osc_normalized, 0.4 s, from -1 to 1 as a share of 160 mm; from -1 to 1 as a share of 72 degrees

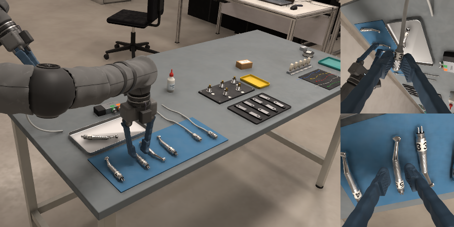R 635 -385 35, -1 -4 -100, 98 -17 0, 25. L 507 -99 193, 27 -58 -77, 60 73 -34, 15. Camera 44 -1035 678, 64 58 -50, 70 -71 7

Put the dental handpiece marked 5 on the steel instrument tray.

[-0.003, -0.008, -0.088, 0.000, 0.000, 0.000, 0.60, 0.000, 0.000, 0.000, 0.000, 0.000, 0.000, 1.00]
